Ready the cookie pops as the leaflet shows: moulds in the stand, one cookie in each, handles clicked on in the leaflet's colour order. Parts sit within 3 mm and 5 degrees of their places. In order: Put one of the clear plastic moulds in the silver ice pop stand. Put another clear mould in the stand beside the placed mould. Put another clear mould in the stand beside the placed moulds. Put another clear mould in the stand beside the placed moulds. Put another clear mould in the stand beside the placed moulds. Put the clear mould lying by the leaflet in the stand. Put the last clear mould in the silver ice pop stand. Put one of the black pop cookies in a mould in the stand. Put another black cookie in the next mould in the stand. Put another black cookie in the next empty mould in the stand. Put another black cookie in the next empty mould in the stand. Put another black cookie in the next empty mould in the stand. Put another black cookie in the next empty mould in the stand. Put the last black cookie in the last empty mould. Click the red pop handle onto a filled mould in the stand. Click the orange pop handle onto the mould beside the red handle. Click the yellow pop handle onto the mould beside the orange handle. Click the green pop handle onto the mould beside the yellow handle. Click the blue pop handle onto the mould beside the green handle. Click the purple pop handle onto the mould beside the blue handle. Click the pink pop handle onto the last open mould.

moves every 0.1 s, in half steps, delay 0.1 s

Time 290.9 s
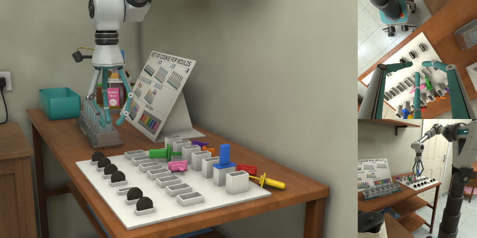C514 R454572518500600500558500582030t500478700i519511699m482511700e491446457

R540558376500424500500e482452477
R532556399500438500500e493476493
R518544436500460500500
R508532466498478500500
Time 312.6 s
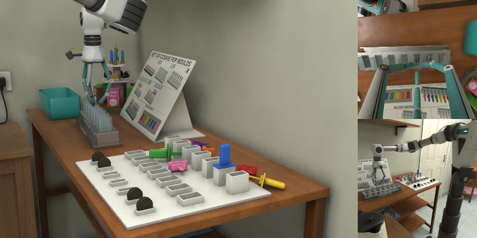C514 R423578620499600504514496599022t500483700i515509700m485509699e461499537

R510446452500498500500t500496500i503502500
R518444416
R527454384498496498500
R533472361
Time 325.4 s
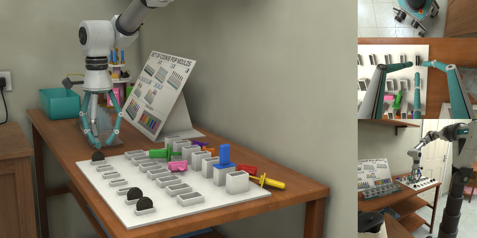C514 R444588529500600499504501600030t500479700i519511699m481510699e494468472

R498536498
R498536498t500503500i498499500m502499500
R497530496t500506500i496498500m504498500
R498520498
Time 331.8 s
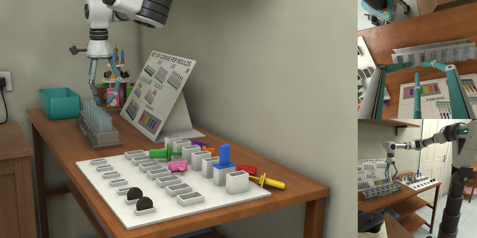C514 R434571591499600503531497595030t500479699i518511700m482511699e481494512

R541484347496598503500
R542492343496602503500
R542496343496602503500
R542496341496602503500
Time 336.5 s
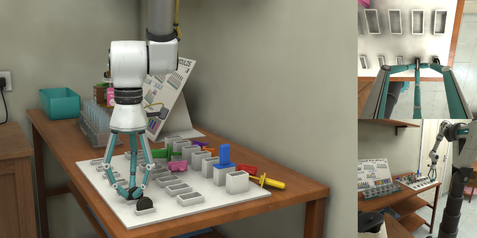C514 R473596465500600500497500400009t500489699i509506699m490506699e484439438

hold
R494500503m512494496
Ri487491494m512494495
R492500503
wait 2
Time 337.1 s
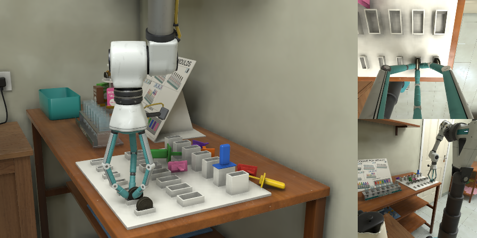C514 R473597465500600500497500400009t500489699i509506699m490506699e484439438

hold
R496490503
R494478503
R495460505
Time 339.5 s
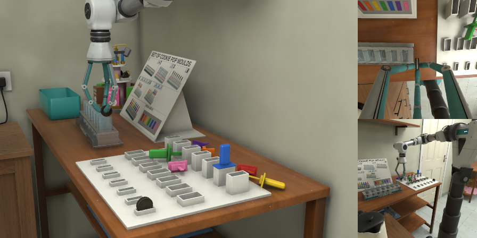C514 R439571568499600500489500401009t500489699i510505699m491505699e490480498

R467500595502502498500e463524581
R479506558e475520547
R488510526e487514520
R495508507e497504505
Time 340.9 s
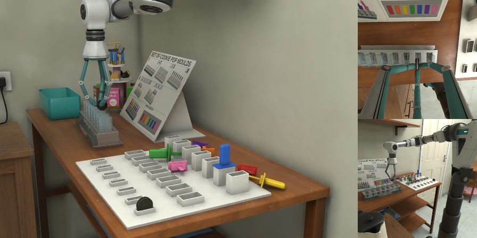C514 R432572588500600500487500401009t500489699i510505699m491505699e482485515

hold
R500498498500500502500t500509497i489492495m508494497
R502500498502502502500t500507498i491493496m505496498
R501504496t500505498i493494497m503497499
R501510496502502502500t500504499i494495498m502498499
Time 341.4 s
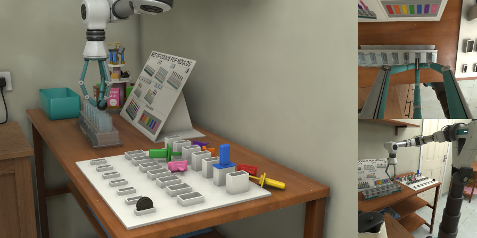C514 R433572588500600501487501401009t500489699i510505699m490505699e482485515

R499518496i495496498m502498499
R499524496t500504499i496496498m501499499
R498524498t500503499
R498518498i497497498
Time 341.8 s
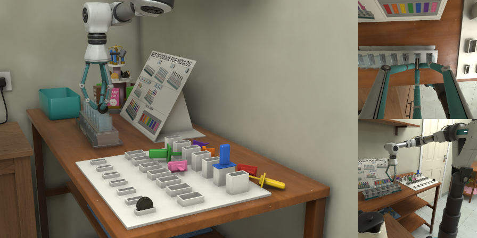C514 R433576587499600501486501401011t500488699i510505699m489505699e482486514

Rt500501500i499499500m501500500
Rt500499500i501500500m500500501
Ri501501500m499501500
Rt500498500i501501500m498501500
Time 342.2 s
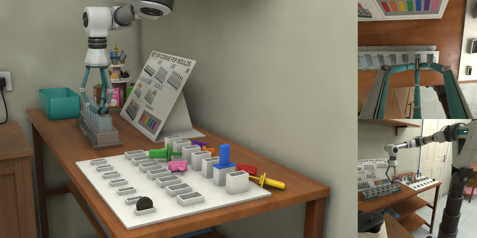C514 R433578587499600502486501401012t500487699i511506700m489506699e482487514

R498498498t500498500i502501500m497501500
Rt500497500i503501500m497501500
Ri503502500m498501500
Rt500498500m499501500
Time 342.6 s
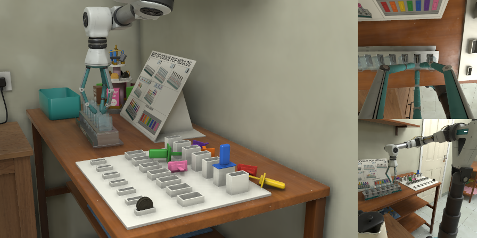C514 R433578587499600502486501401018t500485699i513507700m486507700e482487514

hold
Rm500501500
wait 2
R497488496500502500500
R498476490500506500500t500497500i502501500m498502500
R507458470500518500500t500496500i504502500m496502500
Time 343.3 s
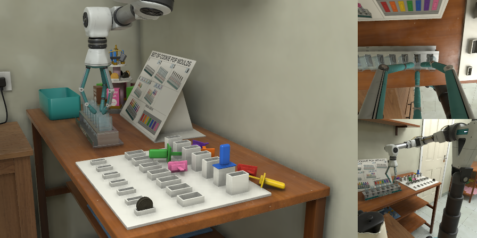C514 R433578587499600501486501401022t500483699i515508700m485508699e482487514

R517446444500534500500
R531446410500558500500
R542454377500578500500
R549472356498592502500
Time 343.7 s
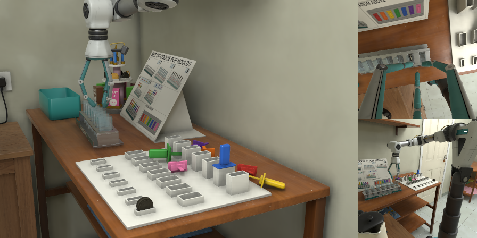C514 R436570579499600502468502405030t500479700i518510700m481510700e487483505

R551484347498600502500
R553494345496602503500
R553496343496602503500
R553496343496602503500
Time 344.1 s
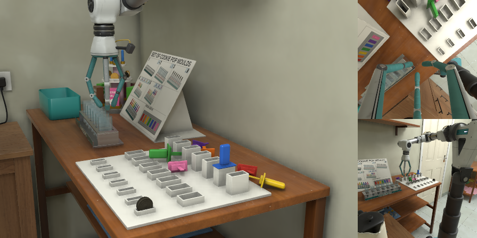C514 R446567554499600503421501439030t500479700i519511700m481510700e493471480

R553496343498602500500e481396349
R553498343498602500500
R553498343498602500500
R553498343498602502500
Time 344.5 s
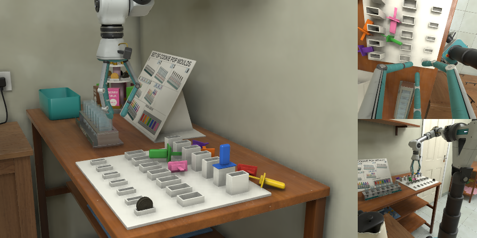C514 R456567526500600502400500497030t500479700i519511700m481510700e491453454

R553498345498602502500e428408374
R553502347498602502500e422424383
R552512349498600502500e424440397
R550528352498596500500e433460418
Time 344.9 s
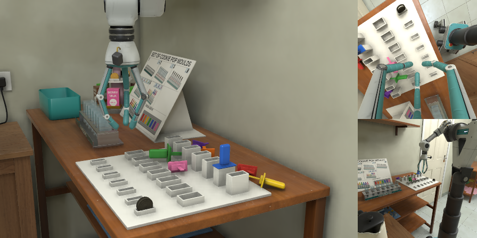C514 R466567499500600502417499556030t500479700i519511700m481510700e479436431

R549542358498594500500e447478436
R548556362498590500500e461498450
R547562368498586500500e470514454
R539562384498576500500e482526463
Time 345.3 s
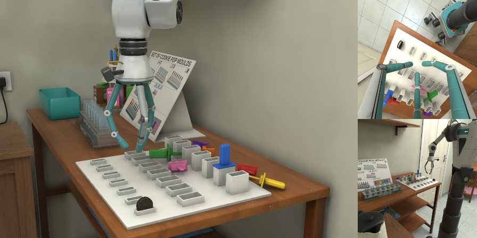C514 R476574473500600501462499593030t500479700i519510700m481510700e469430418

R531558408498562498500e491534471
R519546442500538498500e502532486
R509532472500520498500
R503516491
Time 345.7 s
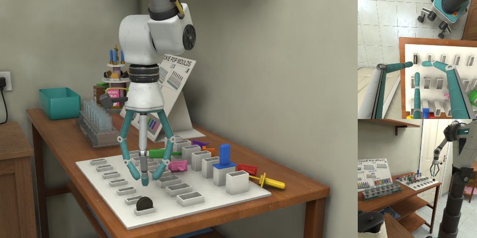C514 R482585455500600501501499600030t500479700i519511700m481510700e466434412

R498506500
hold
hold
hold
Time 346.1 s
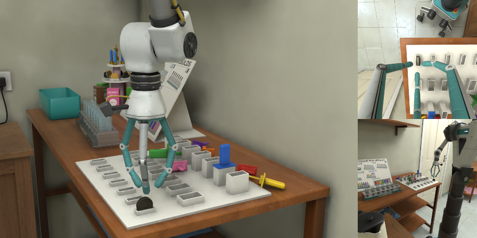C514 R483587454500600501505499600030t500479700i519511700m481510700e467436412

hold
hold
R497498505
R497498509
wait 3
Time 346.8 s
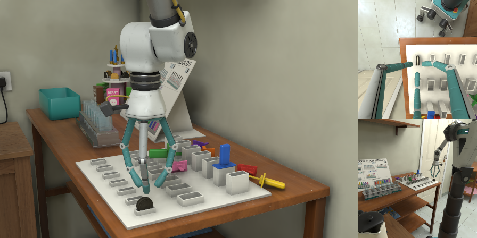C514 R483587454500600501505499600030t500479700i519511700m481510700e467436413

hold
R497500505498498500500
R497504507496498499500
R497512509493496497500
R495522507491496497500
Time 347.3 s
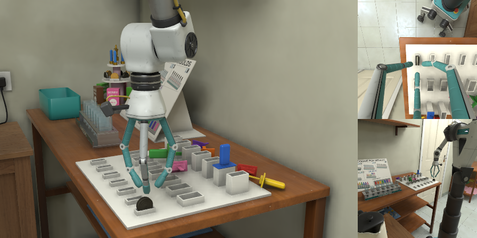C514 R483588455501600499504501600030t500479700i519511700m481510700e468436414

R495532505
R496538503t500503500i497499500m503499500
R498534500t500505500i495497500m505498500
R498524500t500505500
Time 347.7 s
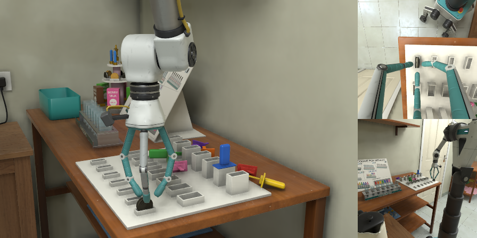C514 R483594455501600496502504600027t500481700i517510700m483510700e473439419

R496512501t500505500i495497500m504497500
Rt500505500i495497500m504497500
R496500503t500505500i495497500m504497500
Rt500505500i495497500m505498500
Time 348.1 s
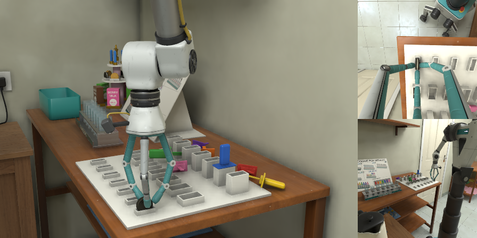C514 R483596455501600496502504600013t500487700i511506700m488507700e475442420

Rt500502499i498499499m502499499
Rt500505498i493496497m507496497
Rt500509496i488492494m512493494
Rt500511496i485491493m514492494
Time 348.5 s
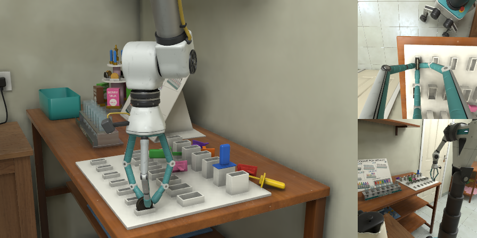C514 R483596455501600496502504600010t500489699i510506700m490506699e475442420

Ri486491494
R496496503m512493495
R496488503
R496478503
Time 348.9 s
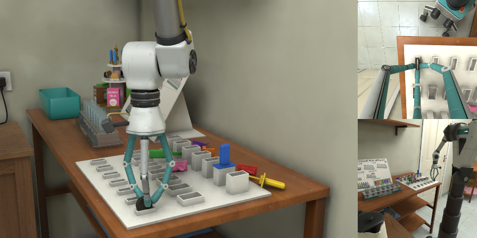C514 R483596455501600496502504600009t500489699i509506699m491505699e475442420

R495460505500496498500
R492446513500490500500
R482442539498474500500e490470500
R471446568498454502500e505482517
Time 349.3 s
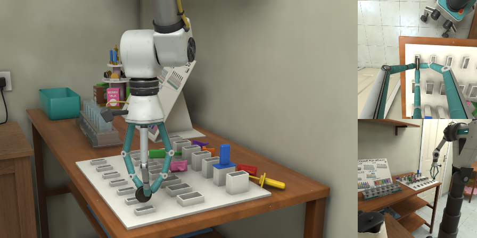C514 R483589456502600496498504600009t500489699i509506699m491505699e472438419

R459460606499428504500e526502536
R451470630499408504500
R446476647501398504500
R442478650501394504500
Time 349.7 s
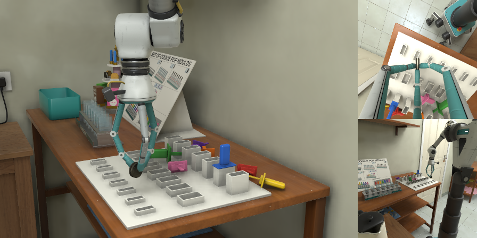C514 R476582474502600496455504589009t500489699i509506699m491505699e475436424

R442478652501394504500
R440478650499394504500
R440478650500394502500
R440478650500394502500i487490494
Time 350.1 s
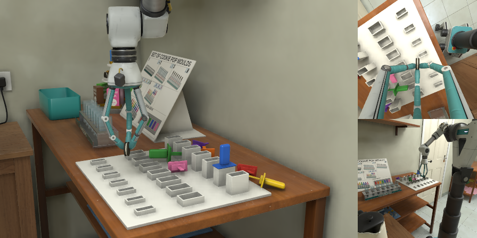C514 R466579501501600497410502544009t500489699i509506699m491505699e485443439

R442478650500394502500
R442478650500394502500
R442478650502394502500
R442478650502394502500
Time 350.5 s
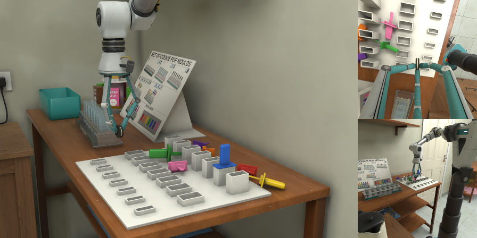C514 R456575527501600498402501480009t500489699i509505699m491505699e492457459

R442478648502394502500
R442478648500392502500e492570631
R443478645502394502500
R445480641502396500500
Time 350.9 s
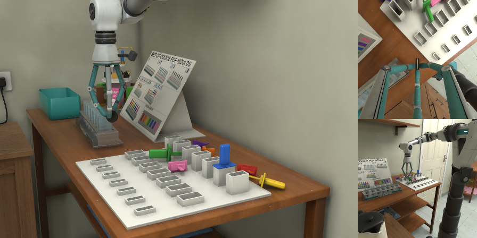C514 R446572554500600499435499424009t500489699i509505699m491505699e493472481

R451488620502412500500
R459498596502428500500
R475508559502454500500
R487512529502476500500
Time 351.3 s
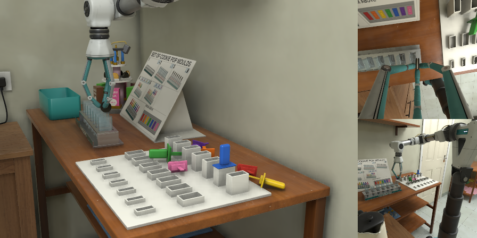C514 R438571575500600499481499402009t500489699i509505699m491505699e488480503

R495508507
hold
R498498498502500500500
R498498498
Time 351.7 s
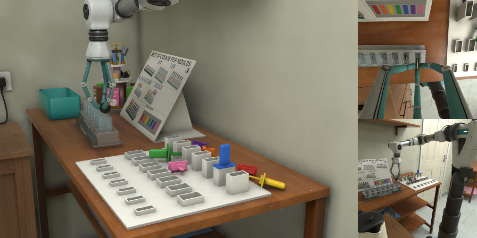C514 R437572577500600500488500401009t500489699i509505699m491505699e487482506

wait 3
R497498496
R497496492i487489494m511493496
hold
hold
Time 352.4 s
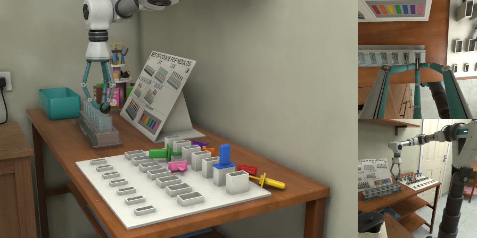C514 R437572577500600500487500401009t500489699i509505699m491505699e487482506

R497498496
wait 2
R498498498
R498500498498498500500t500508497i490491495m507495497
R498506500t500506498i492493496m505497498
R500512500498496500500t500505498i493494497m503498499
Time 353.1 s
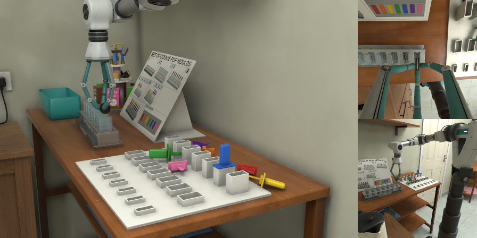C514 R437572577500600500488500401009t500489699i510505699m491505699e487481506

R498520498t500505499i494495498m502499500
R498524498t500504499i495496498m502499500
R498524498m502499499
R500516498t500503499i497497498m501499499
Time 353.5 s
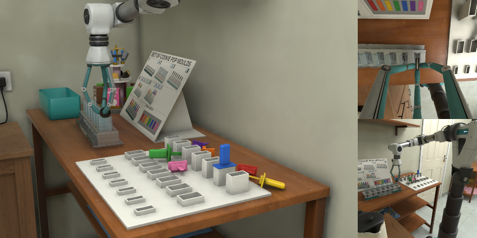C514 R437576577500600499489499401010t500488699i510505699m490506700e486483506

R498508498t500501500i499499500m501500500
R498502498t500499500i501500500m499500500
Ri501500500m499501500
Rt500498500i501501500m498501500
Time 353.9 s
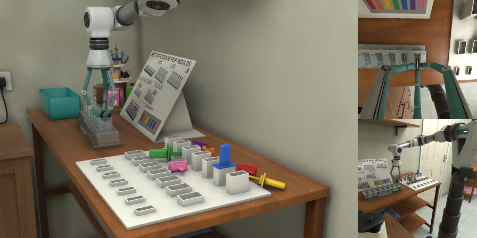C514 R437578577500600499489499401012t500487699i511506700m489506699e486484507

Rt500497500i502501500m497501500
Rt500496500i503501500m497502500
Ri503502500
hold
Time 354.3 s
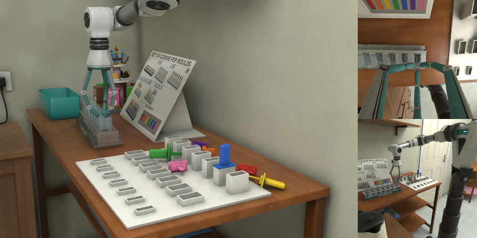C514 R437578577500600499489499401019t500484699i514507700m486508699e486484507

hold
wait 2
R499488496
R503478495500504500500t500497500i502501500m497502500
R520458486500512500500t500492500i507504500m492504500
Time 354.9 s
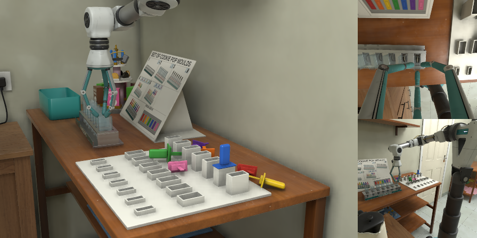C514 R437578577500600499489499401021t500483699i515509700m485508699e486484507

R542446475498522502500t500490500i509505500m491505500
R576446457499538504500
R604456442499552506500
R626470432497564507500
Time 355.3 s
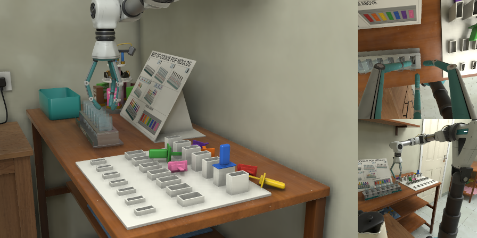C514 R444571573499600498478498403041t500473699i523513700m477513700e489479499

R636484426497570507500
R640494426495570507500
R642496425495570505500
R642496425493570505500
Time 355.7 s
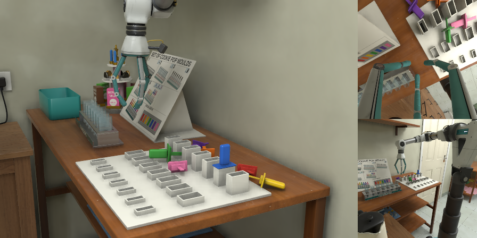C514 R467567561494600498441495419043t500472699i524514700m476514700e494470480

R641496423493572505500
R641496423493572505500
R641498423493570505500
R639502424491570506500e498490474
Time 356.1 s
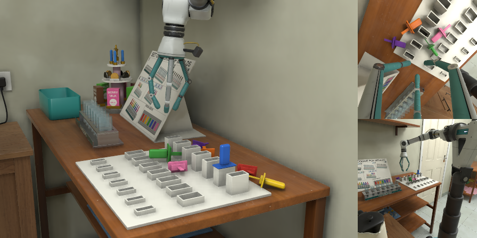C514 R493567548489599498413489452043t500472699i524514700m476514700e494462467

R638512426491568506500e500502488
R630530429489566506500e501516508
R626548432488564504500e503526528
R619566435488560504500
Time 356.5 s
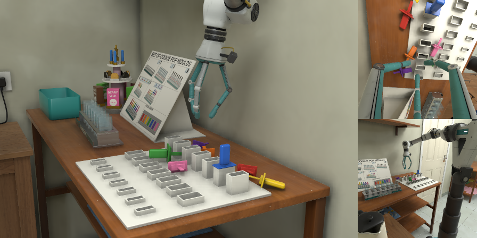C514 R517569536483599497402483493043t500472699i524514700m476514700e493461463

R613576438488556502500
R597574447490548502500
R572568457492538499500
R542550473496524499500
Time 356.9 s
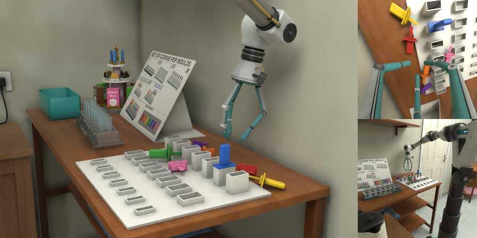C514 R538582525479598497406481529043t500472699i524514700m476514700e494469472

R515532483
R503514491500504498500
R495504497
hold
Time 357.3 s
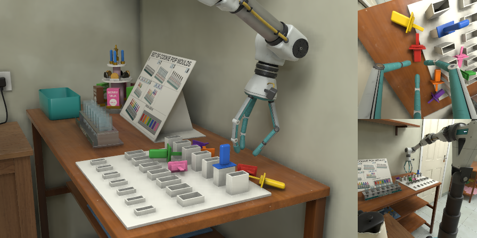C514 R544590522478598497410481539043t500472699i524514700m476514700e493476477

hold
hold
R493498497
R492502499
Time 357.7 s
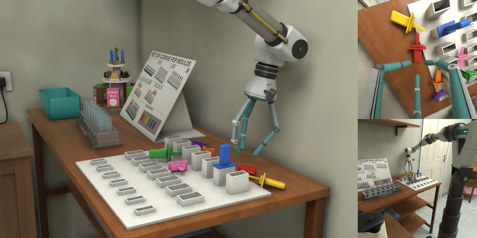C514 R544590522479598497410481539043t500472699i524514700m476514700e493476477

R489516498
R486528498
R485538496
R486538498502500498500
